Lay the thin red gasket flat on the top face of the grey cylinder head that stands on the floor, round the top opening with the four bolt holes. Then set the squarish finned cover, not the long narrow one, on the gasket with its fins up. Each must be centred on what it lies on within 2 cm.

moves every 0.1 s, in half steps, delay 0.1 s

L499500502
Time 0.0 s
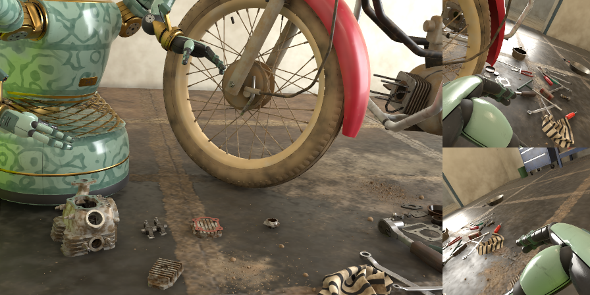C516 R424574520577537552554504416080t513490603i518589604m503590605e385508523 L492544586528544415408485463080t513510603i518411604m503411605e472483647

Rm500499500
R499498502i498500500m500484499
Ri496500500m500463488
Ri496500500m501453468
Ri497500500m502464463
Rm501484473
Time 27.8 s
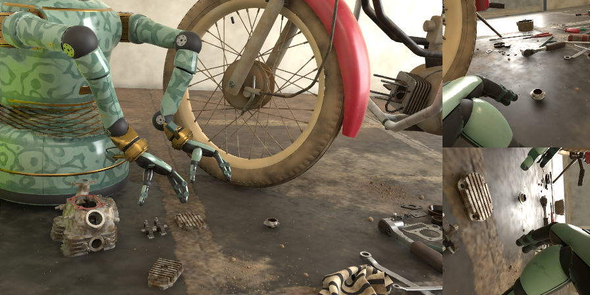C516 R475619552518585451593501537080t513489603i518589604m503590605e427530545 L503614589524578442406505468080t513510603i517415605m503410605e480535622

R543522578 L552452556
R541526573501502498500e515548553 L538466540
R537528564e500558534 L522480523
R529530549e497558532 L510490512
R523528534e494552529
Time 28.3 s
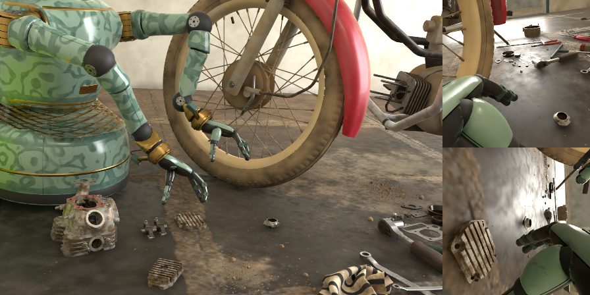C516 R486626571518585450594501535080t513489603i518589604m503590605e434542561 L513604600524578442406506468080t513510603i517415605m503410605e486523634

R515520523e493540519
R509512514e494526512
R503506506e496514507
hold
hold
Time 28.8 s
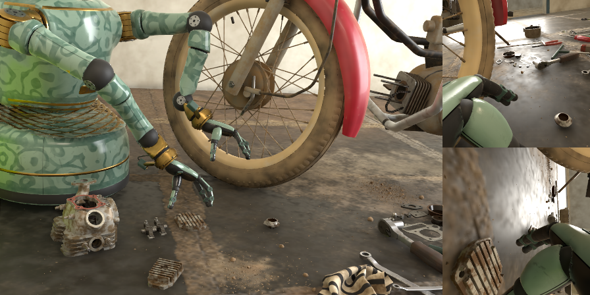C516 R489630576518585451594500535080t513489603i518589604m503590605e432550566 L513604600525578442406506468080t513510603i517415605m503410605e486522634

hold
hold
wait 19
R499510497500502500500e493518501
R498524495500504500500e486534506
R498532495500504500500e484540514
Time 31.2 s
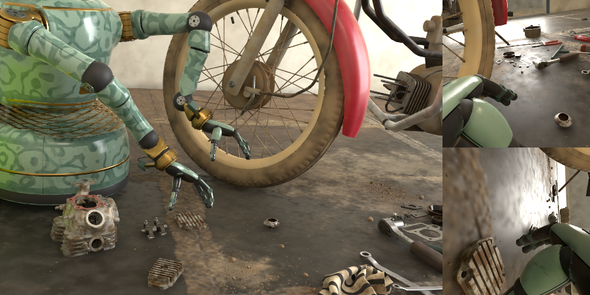C516 R489632576518585450594500534080t513489603i518589604m503590605e432552566 L513604600525578442406506468080t513510603i518413605m503410605e486522634

R498534495498504499500
R499526497
R498514499
R500506500
hold
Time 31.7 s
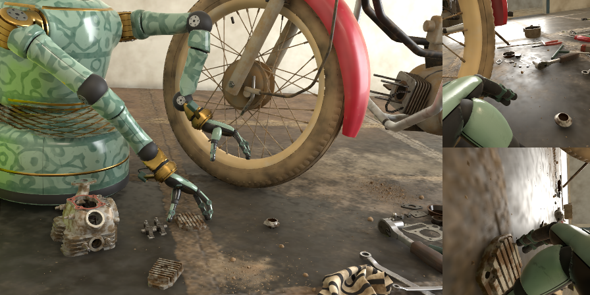C516 R489639575517585449595501532080t513489603i518589604m503590605e428560570 L513604600525578442406506468080t513510603i518413605m503410605e486522634

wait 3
Rt500504502i500499501m500498500
Rt500512502i500491501m500490500
Rt500513501i500488501m500488500
Rt500512500i500488500m500489500
Rt500501500i499500500m500501500
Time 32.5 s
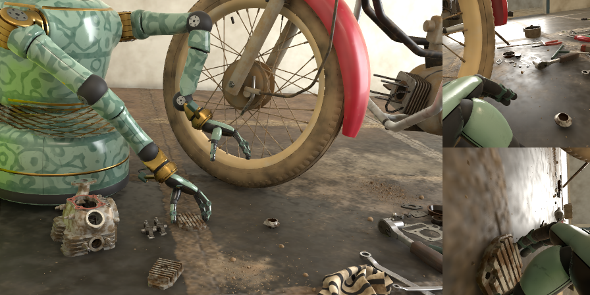C516 R489639575517585449595500532066t513501605i518580605m503580605e428560570 L513604600525578442406506468080t513510603i518413605m503410605e486522634

Rt500504501i500498501m500501500
Rt501511501i500493502m500499500
Rt501515501i500491501m500496500
Rt501515500i499489501m500495500
Ri499489500
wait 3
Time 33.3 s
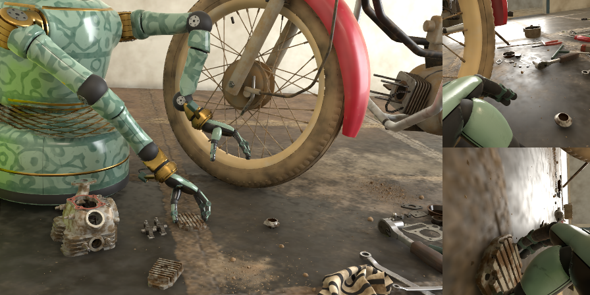C516 R489639575517585449595501532062t512503605i517579606m503578606e428560570 L513604600525578442406506468080t513510603i518413605m503410605e486522634

R497496501
R497488501
R500474500e504484475
R500464500t501515499i500488500m500497499
R501462498m500497499
R498470499
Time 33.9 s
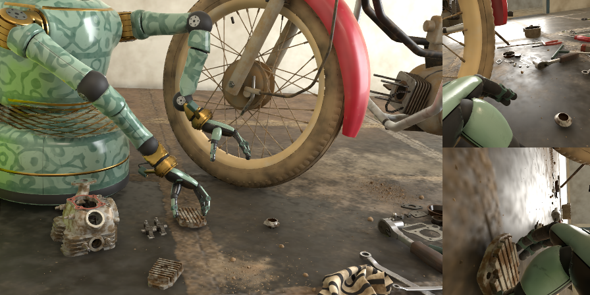C516 R489634575517585450595501532059t513505605i518578605m503575605e429556566 L513604600525578442406506468080t513510603i518413605m503410605e486522634

R497484501
R500494500
hold
hold
hold
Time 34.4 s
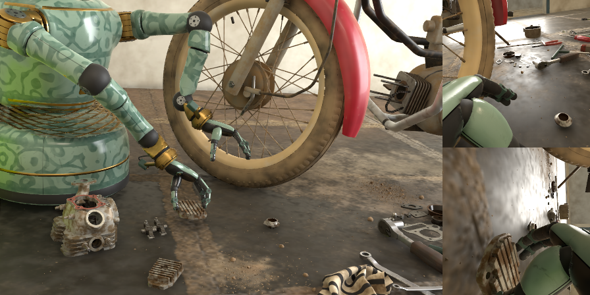C516 R489630575517585449595500532059t513504605i518578605m503575605e431553564 L513604600525578442406506468080t513510603i518413605m503410605e486522634

hold
hold
R500500500
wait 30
R488492494
R472482485501496498500
R453468473501494498500
R437454465498492499500
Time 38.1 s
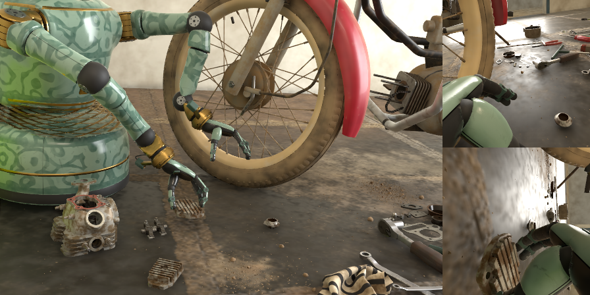C516 R486629573518585450594500533059t513504605i518578605m503575605e430550560 L513604600525578442406506468080t513510603i518413605m503410605e486522634

R428442460498492499500e474448424
R424436460499492497500e464444425
R425436459499492497500e456446432
R423442458498492499500e447450437
R419456456496492498500
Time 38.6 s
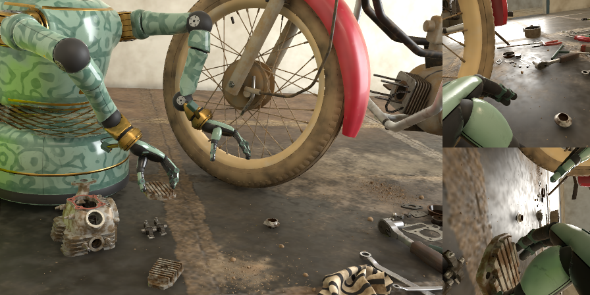C516 R467613563524584451591498541059t513504605i518578605m503575605e422535539 L513604600525578442406506468080t513510603i518413605m503410605e486522634

R414472453496490498500
R410486449498490499500
R408498448498490499500e401488451
R412506452496490498500
R420514459498492499500
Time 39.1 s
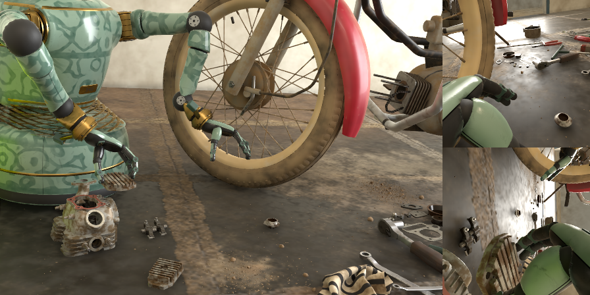C516 R444606550531583453587496549059t513504605i518578605m503575605e401528524 L513604600525578442406506468080t513510603i518413605m503410605e486522634

R441524470498494499500 L500500500
R466532482
R484530492
R496524498
R499514502
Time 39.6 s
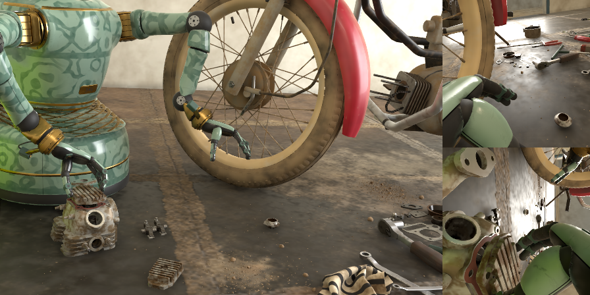C516 R431612543534582454584495554059t513504605i518578605m503575605e387531520 L513604600525578442406506468080t513510603i518413605m503410605e486522634

R499506502
R500502500
hold
hold
hold
hold
Ri499487500m501497501
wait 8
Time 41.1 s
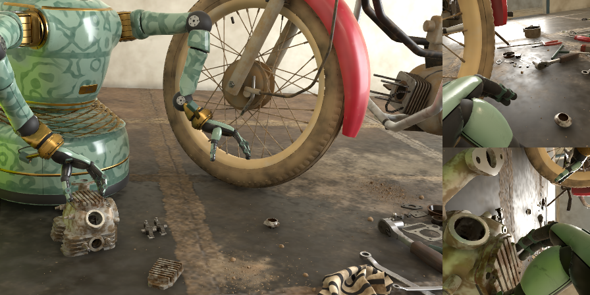C516 R431615543534582453584496553059t512504605i518578605m503575605e388533521 L513604600525578442406506468080t513510603i518413605m503410605e486523634

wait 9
Rt501513499i500490500
Rt500505500i500496500m500499500
Rt500499500i500501500m500501500
Rt500498500i500502500m500502500
Rt500497500i500503500m500504500
Rt500496500i500504500m500505500
Rt500490499i500509499m500514500
Rt500491499i500507499m500511500
Rt501493499
hold
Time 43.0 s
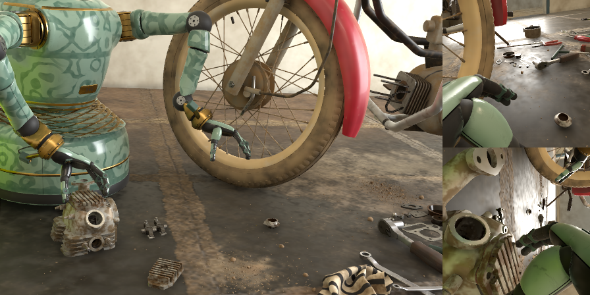C516 R431615543534582453584496553080t512494604i518588604m503587606e388533521 L513604600525578442406506468080t513510603i518413605m503410605e486522634

hold
R500496500t500499500
R500492500
R500486500
R500478500
R498468490
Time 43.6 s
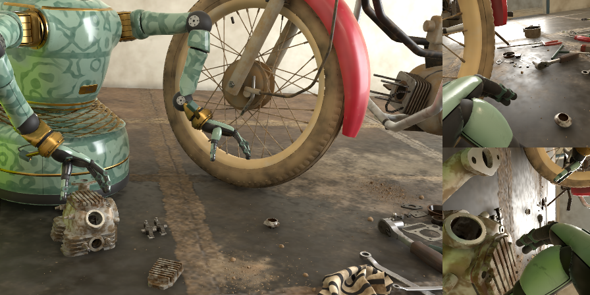C516 R431613543534582453584496553080t513490603i518589604m503589605e387532520 L513604600525578442406506468080t513510603i518413605m503410605e486522634

R495460479e459456497
R491452461e444446503
R487450446e435440509
R485454438
R485458434
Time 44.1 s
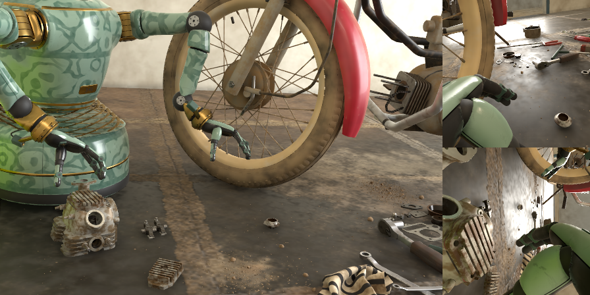C516 R429602534534582454584496554080t513490603i518589604m503589605e375519521 L513604600525578442406506468080t513510603i518413605m503410605e486522634

R487464434
R487470439
R490478454e461498514
R493486469e483498507
R495492484e494498503
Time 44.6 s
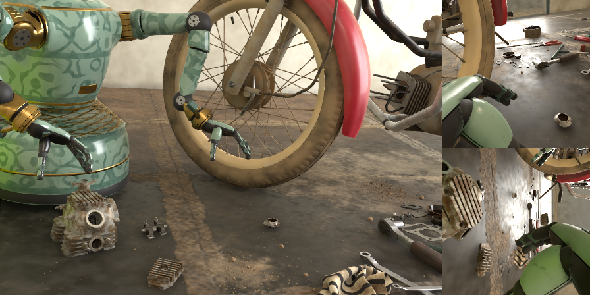C516 R425593518534582454584496554080t513490603i518589604m503589605e360513526 L513604600525578442406506468080t513510603i518413605m503410605e486523634

Re497500501
hold
hold
hold
hold
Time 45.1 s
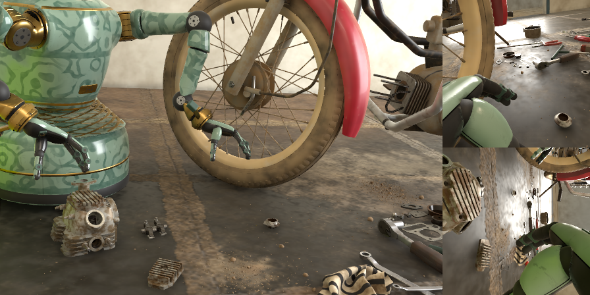C516 R425592516534582453584496553080t513490603i518589604m503589605e359513526 L513604600525578442406506468080t513510603i518413605m503410605e486523634

hold
R499498502
hold
hold
hold
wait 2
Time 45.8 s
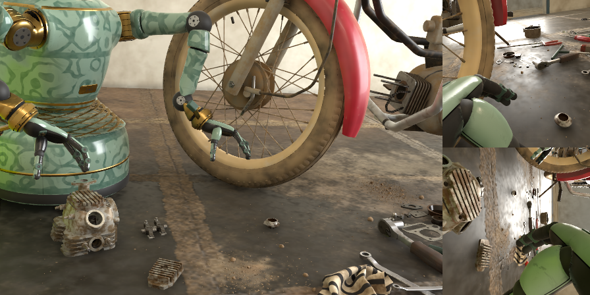C516 R425592516534582453584496553080t513490603i518589604m503589605e359513526 L513604600525578442406506468080t513510603i518413605m503410605e486523634

hold
hold
hold
hold
hold
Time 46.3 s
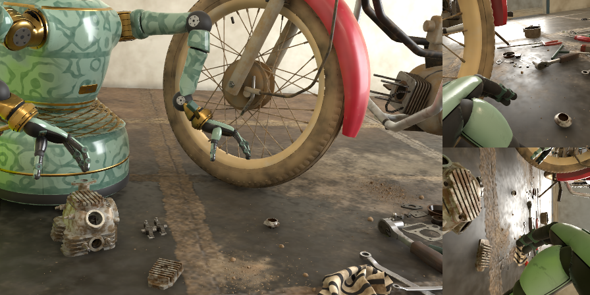C516 R425592516534582453584496553080t513490603i518589604m503589605e359513526 L513604600525578442406506468080t513510603i518413605m503410605e486523634

done
